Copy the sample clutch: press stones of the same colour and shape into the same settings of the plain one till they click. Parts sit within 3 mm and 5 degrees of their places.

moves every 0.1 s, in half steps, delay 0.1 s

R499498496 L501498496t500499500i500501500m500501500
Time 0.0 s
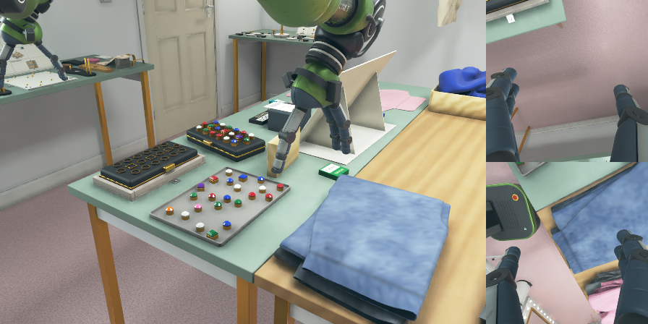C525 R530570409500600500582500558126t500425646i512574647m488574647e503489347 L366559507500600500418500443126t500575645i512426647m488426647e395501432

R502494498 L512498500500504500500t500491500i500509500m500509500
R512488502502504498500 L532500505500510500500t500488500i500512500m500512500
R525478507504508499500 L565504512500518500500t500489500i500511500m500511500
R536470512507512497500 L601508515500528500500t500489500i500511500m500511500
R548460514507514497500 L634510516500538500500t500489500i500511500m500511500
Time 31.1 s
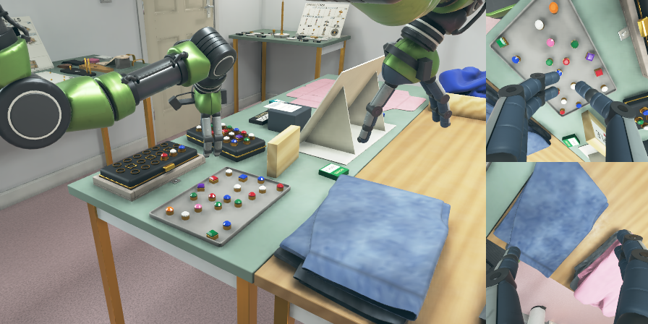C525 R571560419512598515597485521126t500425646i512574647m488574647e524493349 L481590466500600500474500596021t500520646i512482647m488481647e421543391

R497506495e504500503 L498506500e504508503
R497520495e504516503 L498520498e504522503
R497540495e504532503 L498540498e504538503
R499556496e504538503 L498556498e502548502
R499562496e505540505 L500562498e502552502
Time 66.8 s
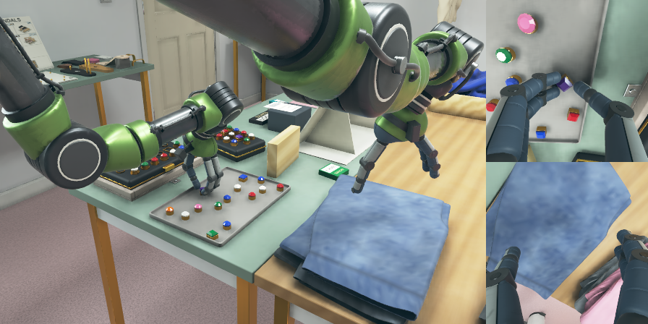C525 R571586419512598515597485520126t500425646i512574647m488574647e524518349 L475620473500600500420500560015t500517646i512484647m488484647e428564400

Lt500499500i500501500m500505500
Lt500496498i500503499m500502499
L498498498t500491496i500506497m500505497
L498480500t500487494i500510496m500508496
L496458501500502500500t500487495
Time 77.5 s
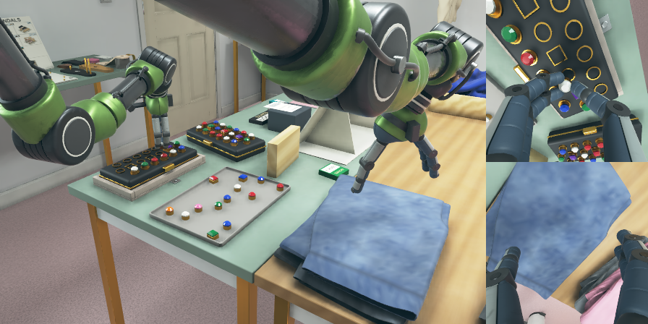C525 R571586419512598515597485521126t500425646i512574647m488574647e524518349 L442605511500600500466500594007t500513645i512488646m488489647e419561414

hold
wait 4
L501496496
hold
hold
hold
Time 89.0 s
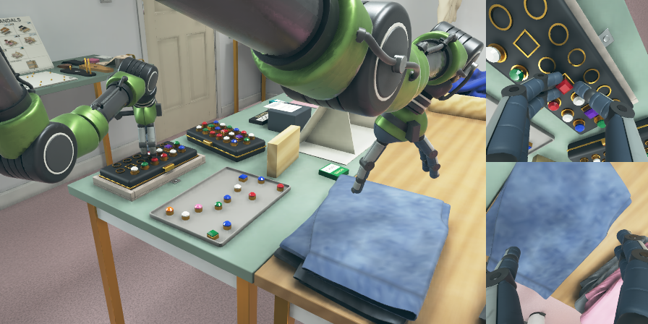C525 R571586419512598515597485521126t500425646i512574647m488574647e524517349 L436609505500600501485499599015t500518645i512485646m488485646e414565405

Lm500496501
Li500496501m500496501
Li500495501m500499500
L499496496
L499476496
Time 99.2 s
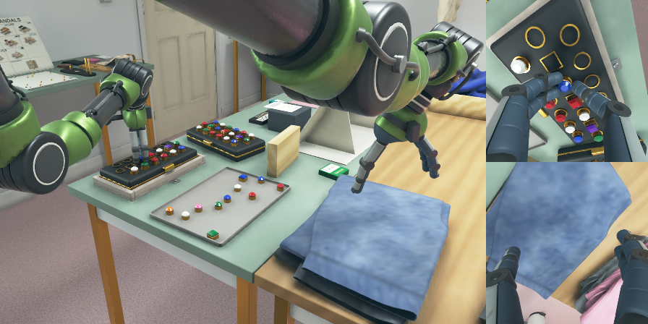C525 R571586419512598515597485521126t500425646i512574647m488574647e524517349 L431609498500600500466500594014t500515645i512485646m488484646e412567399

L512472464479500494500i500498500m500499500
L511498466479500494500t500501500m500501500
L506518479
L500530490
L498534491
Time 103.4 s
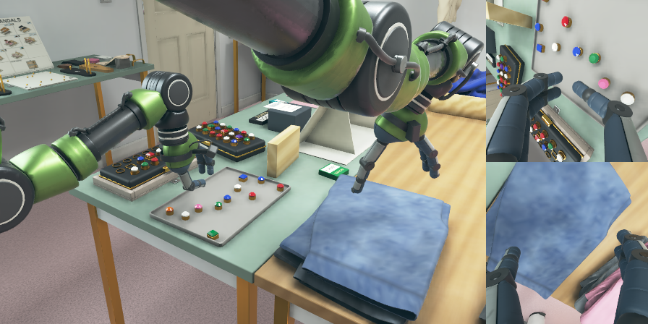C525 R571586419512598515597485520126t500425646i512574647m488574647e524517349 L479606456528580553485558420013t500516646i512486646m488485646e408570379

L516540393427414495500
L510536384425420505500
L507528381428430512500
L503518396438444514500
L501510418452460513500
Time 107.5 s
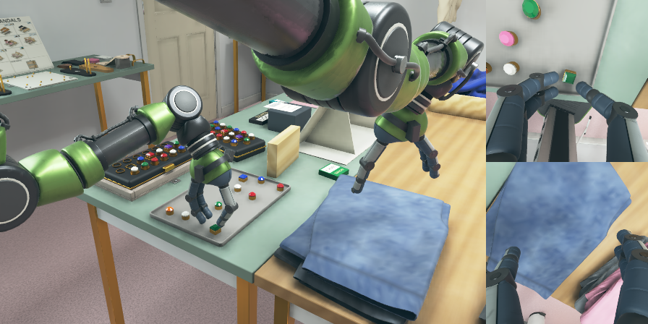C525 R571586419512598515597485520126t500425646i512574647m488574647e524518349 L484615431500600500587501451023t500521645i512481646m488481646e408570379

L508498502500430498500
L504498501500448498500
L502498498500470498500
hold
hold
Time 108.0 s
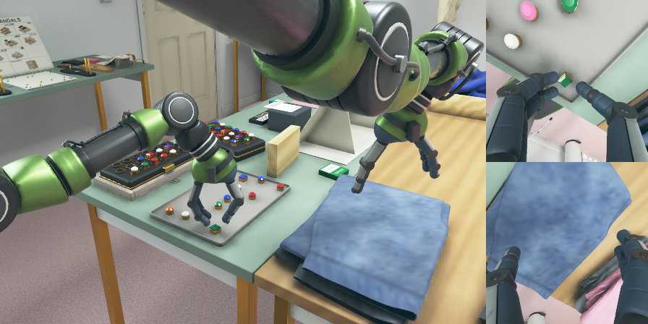C525 R571586419512598515597485520126t500425646i512574647m488574647e524517349 L486615432500600500600500497023t500521645i512481646m488481646e404570375

hold
hold
L498516498500496500500
L498530500500492500500t500497500i500504500m500504500
L498534498t500496500
L498526500i500504500m500505500
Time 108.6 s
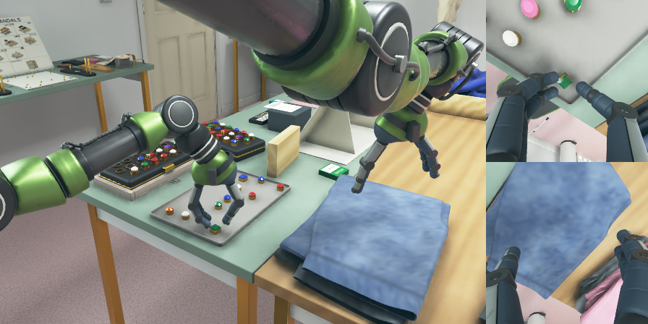C525 R571586419512598515597485520126t500425646i512574647m488574647e524517349 L486617432501600500600499500022t500520645i512481646m488482646e403570375

L498514498502498500500t500496500i500505500m500505500
Lt500499500m500500501
Lt500501500i500505500m500499500
L498498500i500505500
L498482500i500502500
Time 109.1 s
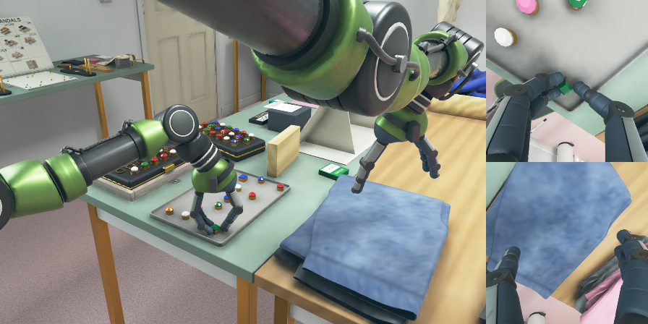C525 R571586419512598515597485520126t500425646i512574647m488574647e524517349 L486620432500600501600499503014t500518645i512487647m488485647e403570374

L498460502t500495499i500502499m500505499
L485436511500498500500t500491497i500505497m500508497
L470424526t500490496i500506497m500509497
L444428552500496500500t500500501i500502501m500501501
L426442572500496500500t500501503i500501502m500500502
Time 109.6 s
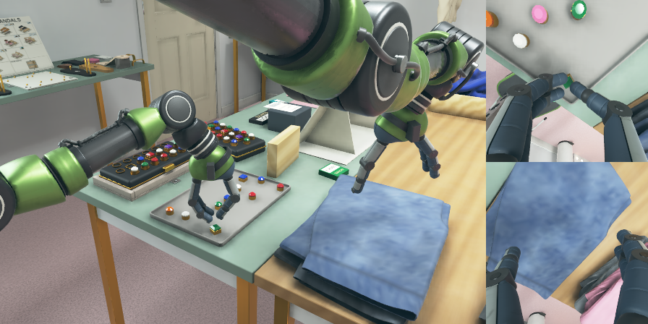C525 R571586419512598515597485520126t500425646i512574647m488574647e524517349 L483610434501600501600499503000t500510642i512494644m488492644e404570375

L410460587500494500500i500501502m500501502
L405474594t500498501i500503500m500504500
L402486596500494502500t500495500i500502500m500505500
L402492596500494502500t500495500
L403496594t500495500
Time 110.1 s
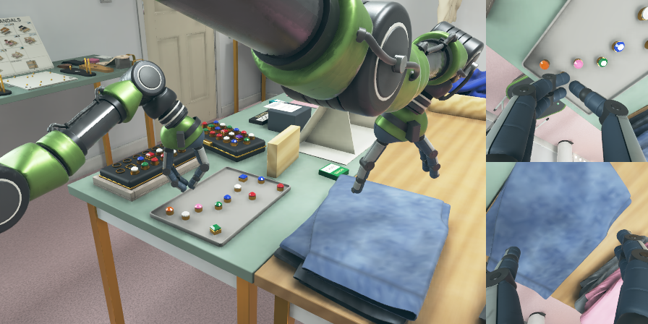C525 R571586419512598515597485520126t500425646i512574647m488574647e524517349 L467604451501600500600499507000t500511645i512495646m488494646e406570378

L400498596502494500500t500497499i500503499m500502499
L400498596t500493496i500507497m500506497
L400498596502494502500t500489494i500510496m500510496
L402498596502494502500t500491496i500507497m500508497
L405498594500494502500t500499500i500501500m500501500
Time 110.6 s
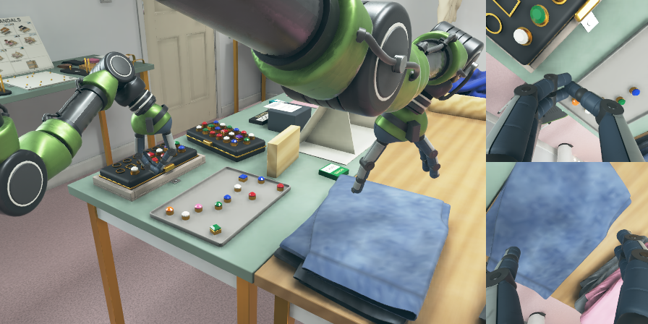C525 R571586419512598515597485520126t500425646i512574647m488574647e524517349 L445604473501600500599499511000t500505644i512498646m488498645e408569391

L413500584500494500500
L424504572t500499500
L445510550502496500500
L467514530
L485512513
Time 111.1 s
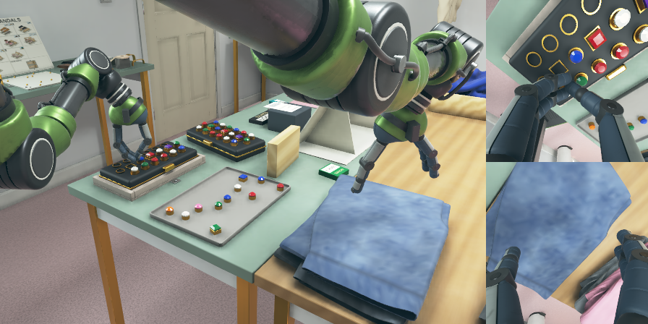C525 R571586419512598515597485521126t500425646i512574647m488574647e524518349 L429605489501600500599499514000t500506645i512497646m488497646e406567401

hold
hold
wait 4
L501496496
hold
hold
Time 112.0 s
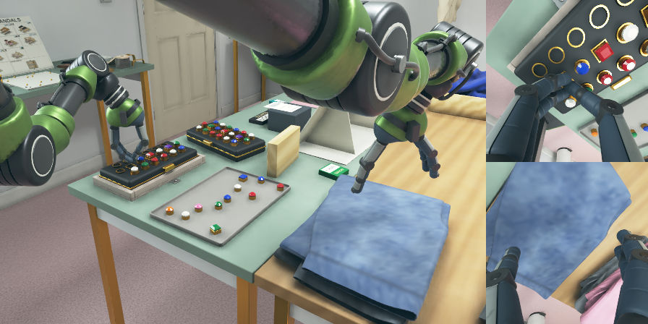C525 R571586419512598515597485521126t500425646i512574647m488574647e524517349 L428606490501600501599499515000t500506645i512497646m488497646e406567402

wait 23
L498490498
L504484493
L521482476500502500500t500502500i500497500m500497500
L545488452500504500500t500509500i500489500m500489500
L569494426500506500500t500514500i500485500m500485500
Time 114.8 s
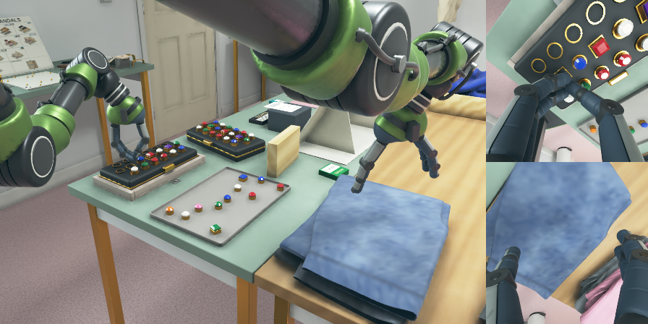C525 R571586419512598515597485521126t500425646i512574647m488574647e524517349 L429604489501600500599499514000t500507645i512496646m488496646e406567402

L584496409500510500500i500486501m500487501
L594496401500512500500
L597498400500512500500i500496500
L599498400500512500500
L597498400500512500500m500499500
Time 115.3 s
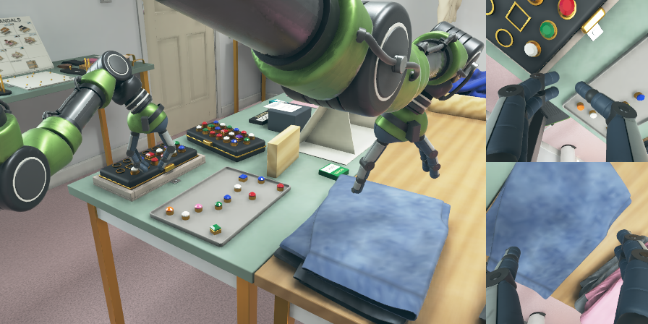C525 R571586419512598515597485520126t500425646i512574647m488574647e524517349 L449604468500600501600500507021t500520645i512481647m488482647e408570386

L597498400500514498500
L597500398498514498500
L597502398498514498500
L597504400498512500500
L597512400500512500500
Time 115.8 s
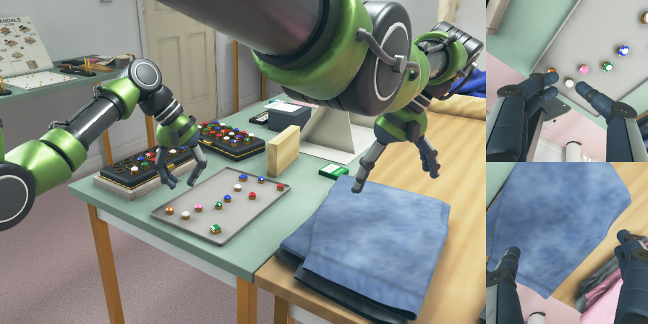C525 R571586419512598515597485520126t500425646i512574647m488574647e524517349 L468604450500600501600500498022t500520645i512481646m488481647e407570379

L593522405500512498500
L581536417500512498500
L563546433498512498500
L538546457498510498500
L519540475
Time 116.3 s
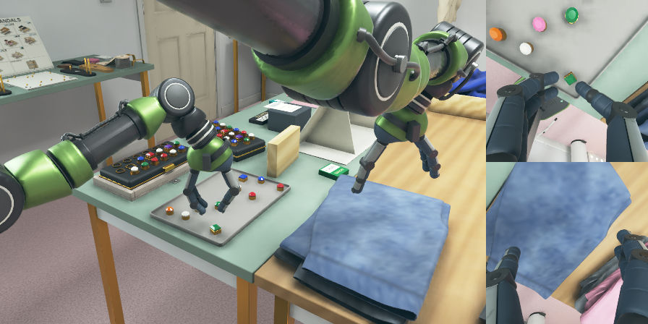C525 R571586419512598515597485520126t500425646i512574647m488574647e524517349 L485610433500600501599500489022t500520645i512481646m488481647e405570376

L506524489500504498500
L501512496
hold
hold
hold
hold
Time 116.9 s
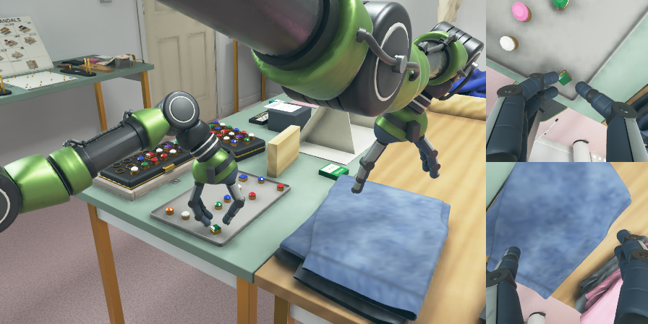C525 R571586419512598515597485520126t500425646i512574647m488574647e524517349 L487615431501600501599500487022t500520645i512481646m488481647e404570376

hold
hold
L500498500
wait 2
L498504502500504500500
L495510503500508500500
L495520503
L498526502t500497500i500504500m500504500
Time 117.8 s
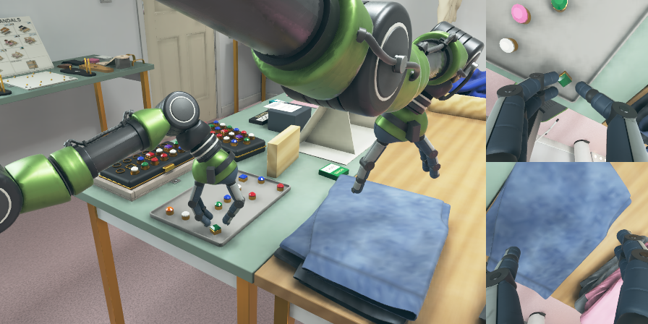C525 R571586419512598515597485520126t500425646i512574647m488574647e524517349 L486616431501600501599500484022t500520645i512481646m488481647e405570376

L498526500t500496500i500505500m500505500
L498520498m500505500
L498512498t500496500i500505500m500505500
Lt500501500i500505500m500501500
Li500505500
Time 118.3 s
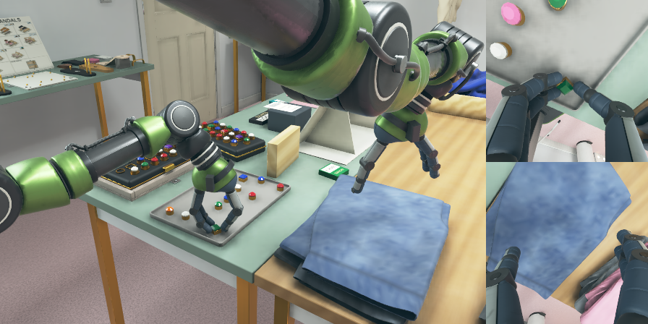C525 R571586419512598515597485520126t500425646i512574647m488574647e524517349 L486620432501600500599499483014t500517645i512486646m488485647e405570376

Li500505500m500500499
Li500505500
Lt500497499i500501499m500503499
L498490498t500492497i500504498m500507498
L498482498t500488496i500506497m500509497
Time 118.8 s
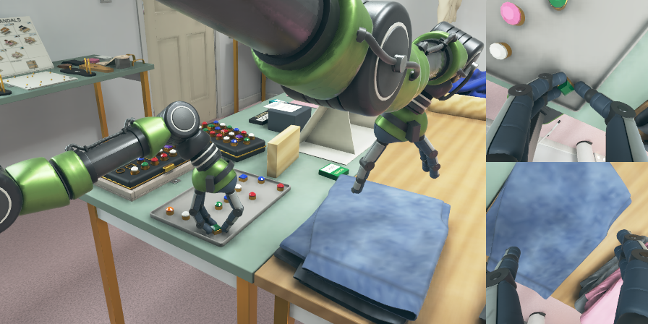C525 R571586419512598515597485520126t500425646i512574647m488574647e524517349 L486620432501600500599500483013t500518645i512491647m488486646e405570376

L500468498t500492498i500505498m500507498
L500462498t500497499i500502499
L500470498
L498482498t500497499m500508497
Lt500495499
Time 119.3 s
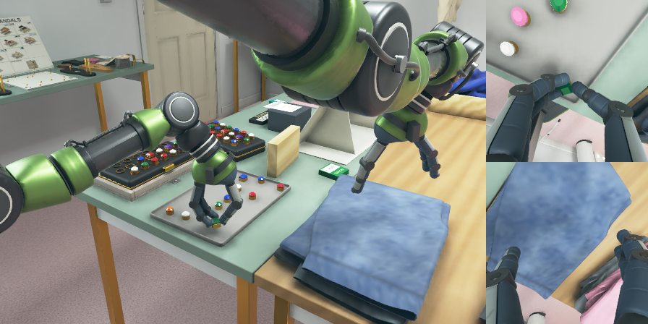C525 R571586419512598515597485520126t500425646i512574647m488574647e524517349 L486615432501600501599499483007t500515644i512495645m488486647e405570376

hold
Lm500508497
Lt500494498i500502499m500509497
L500506498
L500522498m500510497
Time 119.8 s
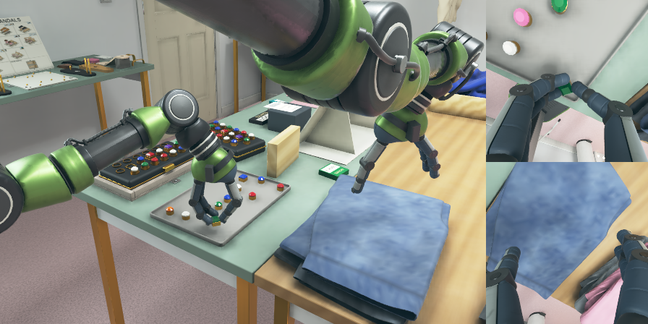C525 R571586419512598515597485520126t500425646i512574647m488574647e524517349 L486614431501600500599500483007t500515645i512495645m488486647e405570376

L500532498
L498532500
L498522500t500497499i500501500m500505498
Lt500499500i500499500m500500499
Lt500502500i500498500m500498500
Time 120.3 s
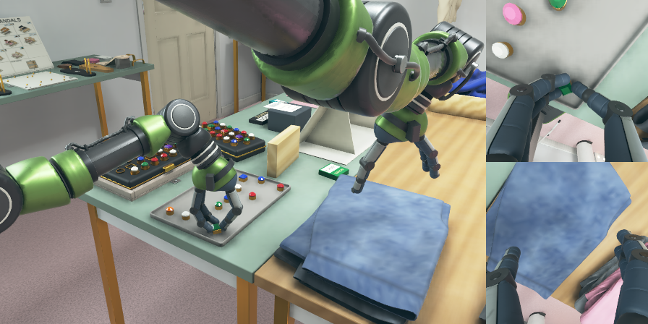C525 R571586419512598515597485520126t500425646i512574647m488574647e524517349 L486620432500600500599500483006t500515645i512495644m488486647e405570376

Lt500503500i500497500m500497500
Lt500504500i500496500m500496500
Lt500507500i500488501m500494500
Li500488502
Lt500503501i500490502
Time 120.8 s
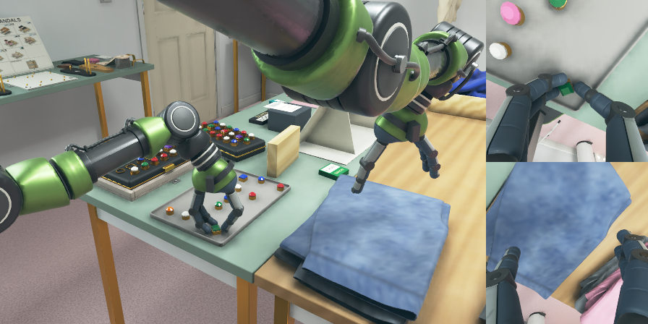C525 R571586419512598515597485520126t500425646i512574647m488574647e524517349 L486620432501600500599500483016t500519645i512490645m488482647e405570376

Li500494501
hold
Li500498500
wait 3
L500490498
L500474498
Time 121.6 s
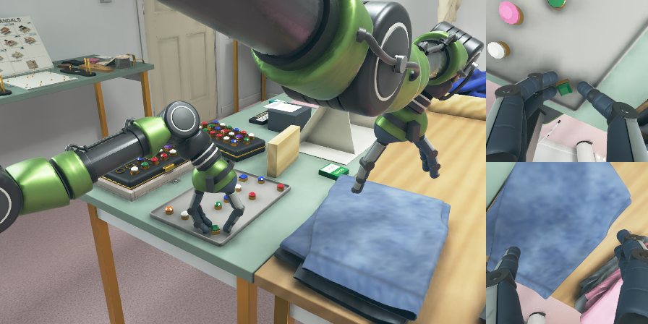C525 R571586419512598515597485520126t500425646i512574647m488574647e524517349 L486620432501600500599500483026t500522646i512479646m488479647e405570376

L501466496500516500500t500497499i500501500m500502499
L502468490500544500500t500494498i500504499m500505498
L502480488500554500500t500498499i500501500m500502499
L502488490500542500500t500495499i500503499m500504499
Lt500502501i500499501m500498501
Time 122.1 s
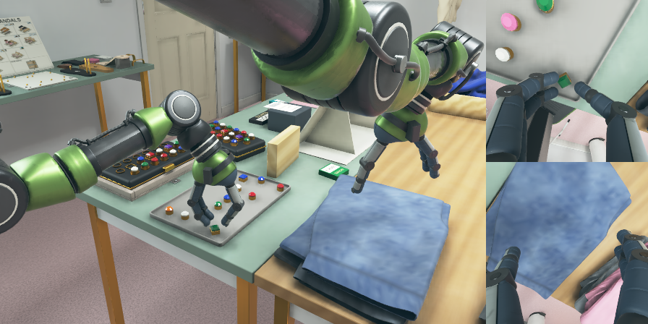C525 R571586419512598515597485520126t500425646i512574647m488574647e524517349 L487615431501600501594500466020t500518644i512481646m488482646e407570378

Lt500499500i500501500m500501500
Lt500503501i500499501m500499501
hold
L498500498
L496506497500506500500
L495512497500510500500
